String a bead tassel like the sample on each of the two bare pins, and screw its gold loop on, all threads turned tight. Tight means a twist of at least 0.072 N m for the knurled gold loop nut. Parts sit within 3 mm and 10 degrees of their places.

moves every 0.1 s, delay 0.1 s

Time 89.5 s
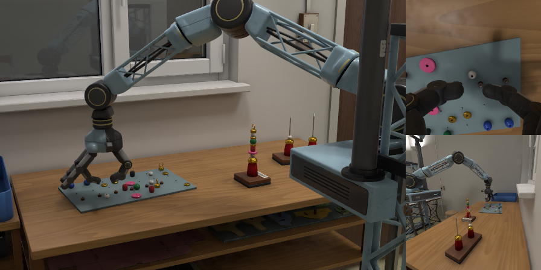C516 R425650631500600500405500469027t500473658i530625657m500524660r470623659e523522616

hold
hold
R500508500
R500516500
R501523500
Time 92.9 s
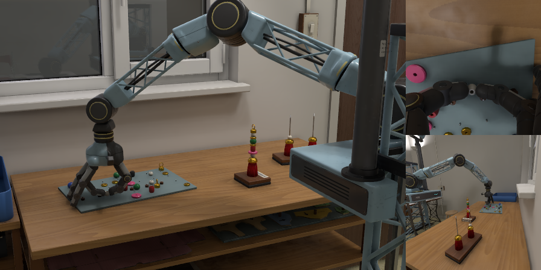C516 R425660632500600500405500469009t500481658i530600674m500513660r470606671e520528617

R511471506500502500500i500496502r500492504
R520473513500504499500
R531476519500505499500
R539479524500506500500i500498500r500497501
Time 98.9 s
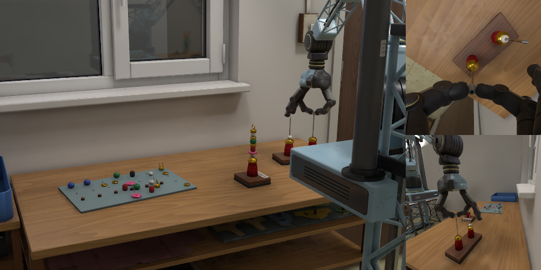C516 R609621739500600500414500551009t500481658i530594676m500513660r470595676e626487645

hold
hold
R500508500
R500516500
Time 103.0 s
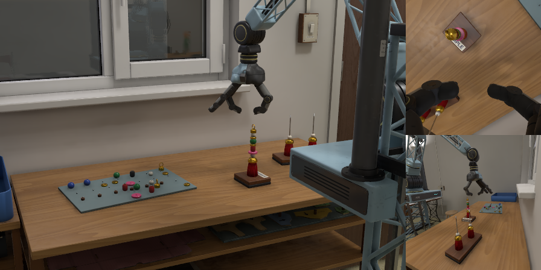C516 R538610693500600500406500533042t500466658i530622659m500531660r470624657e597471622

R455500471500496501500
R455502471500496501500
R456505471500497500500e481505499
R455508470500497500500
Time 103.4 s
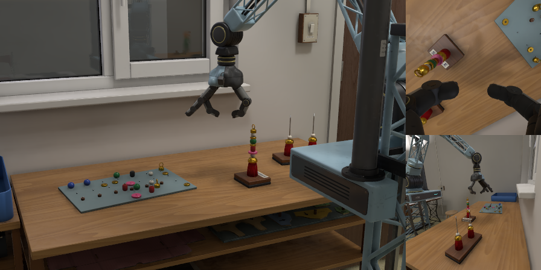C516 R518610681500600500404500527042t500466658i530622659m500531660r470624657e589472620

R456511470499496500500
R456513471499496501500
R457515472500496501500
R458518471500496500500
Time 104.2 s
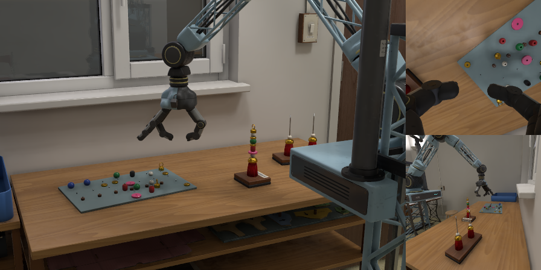C516 R480625656501600500401501517042t500466658i530622659m500531660r470624657e564483620

R460525474500497501500
R461525473501497501500
R461526474501496501500
R462526475500496501500
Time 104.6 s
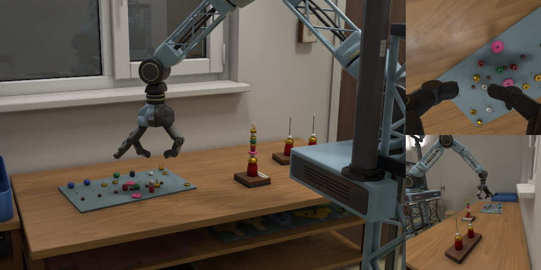C516 R462636644500600500401500512042t500466658i530622659m500531660r470624657e549493619

R467527478500497501500
R474526482500497501500
R484521489
R493516496500499501500
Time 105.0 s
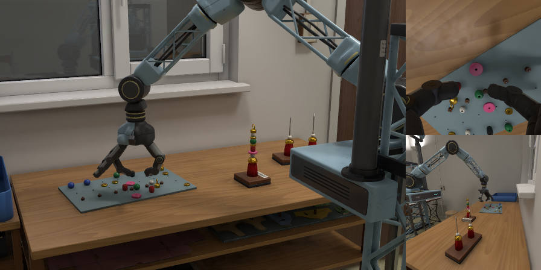C516 R449648636501600500400501507042t500466658i530622659m500531660r470624657e536504617

R498508499
hold
hold
hold
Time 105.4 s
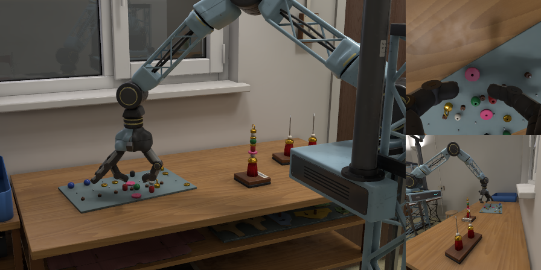C516 R448651635500600500400500506042t500466658i530622659m500531660r470624657e534507617

R500500500
hold
R500504500
R500512500
R500520500
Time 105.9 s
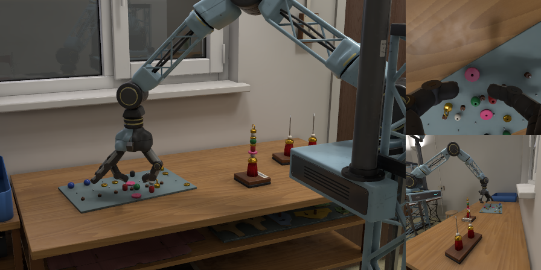C516 R448651635500600500400500506042t500466658i530622659m500531660r470624657e534507617

R500525500
R501523500
R501517500
R501510500
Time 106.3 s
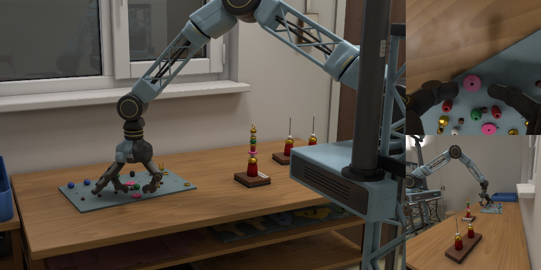C516 R447661635500600500400500507042t500466658i530622659m500531660r470624657e530513619

R500504500
hold
hold
Rt500504500i500503498m500497500
Rt500506500m500495500
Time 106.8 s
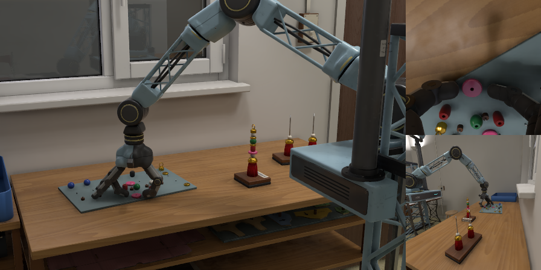C516 R447664635500600500400500506041t500466658i530622659m500531660r470624657e529515619

hold
Rt500504500m500495500
Rt500503500m500495500
Rm500495500
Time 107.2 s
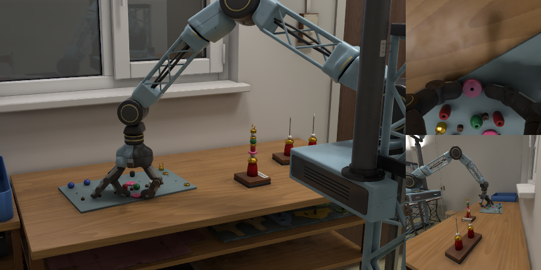C516 R447664635500600500400500506031t500472658i530624657m500526660r470624657e529515619

Rt500503500m500495500
Rt500503500m500495500
Rt500500499i500499501m500498499r500499501
Rt500502498i500493506m500496497r500494505
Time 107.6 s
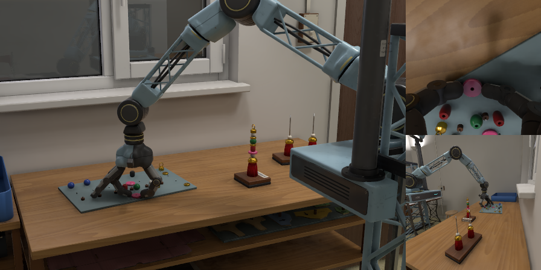C516 R447664635500600500400500506026t500473658i530625657m500522661r470624657e529515619

Rr500493506
Rt500504499i500492506m500495499r500492506
Ri500492506r500492506
Ri500492506r500492506
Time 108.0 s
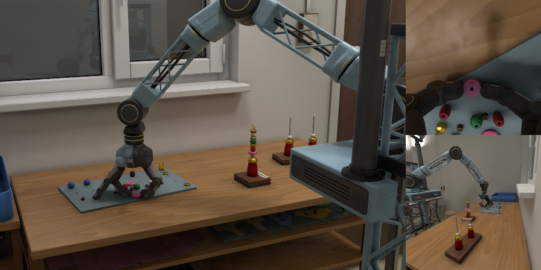C516 R447664635499600500400499506024t500473658i530617663m500521659r470618662e529515619

R501501500i500492505r500492505
R501499500t500504498i500492505m500495498r500492505
R501493500i500492505r500492505
R502484501t500504499i500492505m500495498r500492505
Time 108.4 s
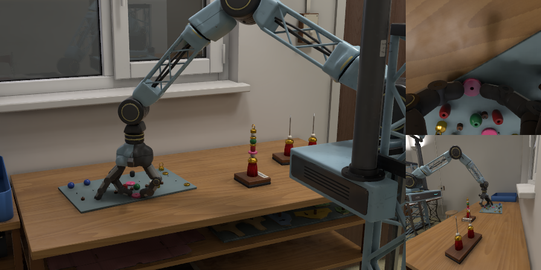C516 R447663635499600500400499506022t500474658i530611667m500520660r470612667e530514619

R502474501i500493504r500493504
R507469505500501499500i500493504r500494504
R516467512500502499500r500495503
R527468520500502499500e528475508
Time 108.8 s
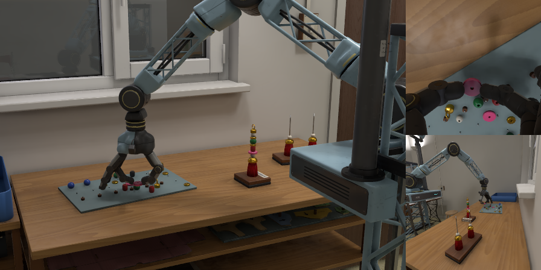C516 R450652637500600500400500507022t500475658i530602672m500520660r470603672e534507618

R535470525500503500500
R539473528500503500500
R540475529499503500500
R540477529499503499500
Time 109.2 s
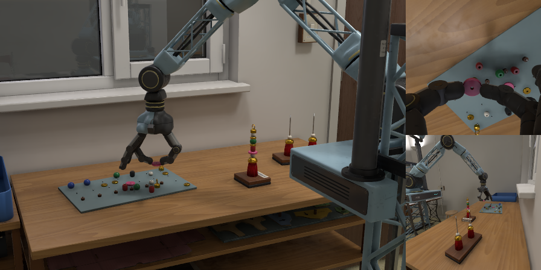C516 R465639647499600501401499511022t500475658i530600673m500520660r470601673e547496621

R541477530500503499500
R540477530500503499500
R541477530500503499500
R541477530500503499500
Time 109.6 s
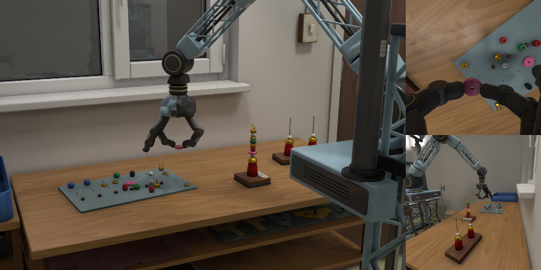C516 R483629660500600500401499516022t500475658i530600673m500520660r470601673e562486623

R540477529500504500500
R540477529500504500500
R541478530500503499500
R541479530499503499500
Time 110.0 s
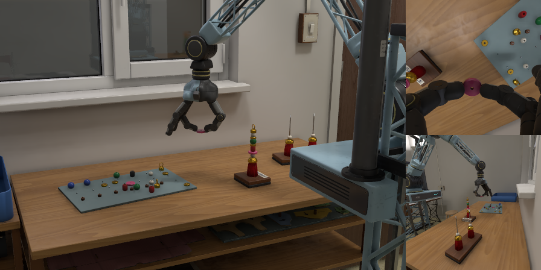C516 R501619673499600501402499521022t500475658i530600673m500520660r470601673e576479623

R542481530499503499500
R543483531500503500500
R543485531500503500500
R544488532500503499500
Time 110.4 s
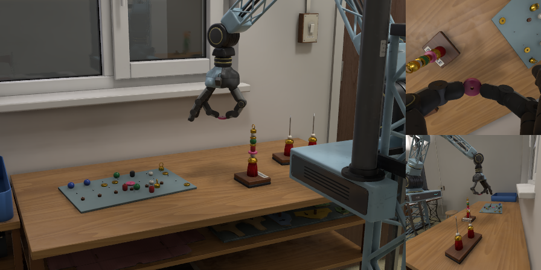C516 R520610686499600500403499526022t500475658i530600673m500520660r470601673e588474623

R544491533500503499500
R544493532500503500500
R544495532500503500500
R544497532501503499500
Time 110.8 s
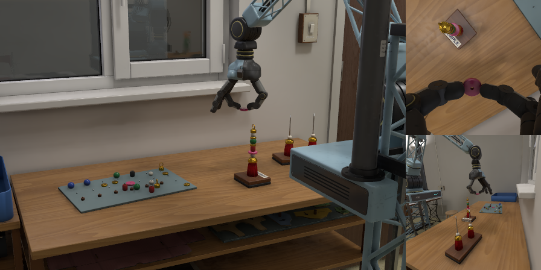C516 R540607700499600500405500530022t500475658i530600673m500520660r470601673e598473625

R544499532501503499500
R545500532500503500500
R546500533500504500500
R545501533
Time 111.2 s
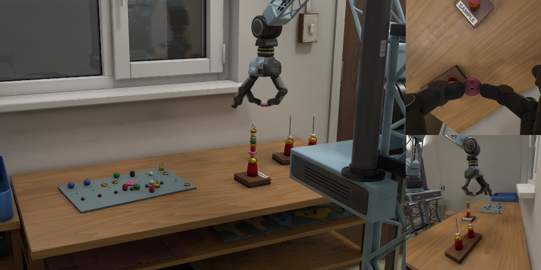C516 R559606714500600500406500534022t500475658i530600673m500520660r470601673e605474629

R544501532501503499500
R542502530501504500500e519509514
R538504527500503500500
R529507521500502500500
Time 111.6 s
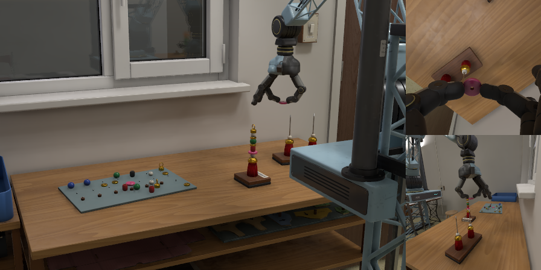C516 R578607728500600500408500539022t500475658i530600673m500520660r470601673e614478635

R517510513
R509509506501501499500
hold
hold
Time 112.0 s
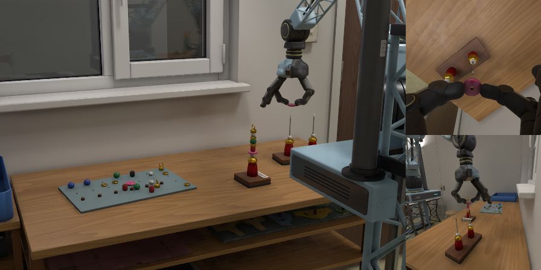C516 R586610733500600500409500541022t500475658i530600673m500520660r470601673e617482639

hold
hold
R499507499
R498514498
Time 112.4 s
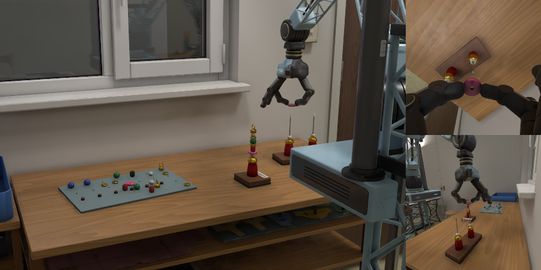C516 R585611733500600501409500541022t500475658i530600673m500520660r470601673e617482639

R498517498
R498515498
R499511499
R500508500
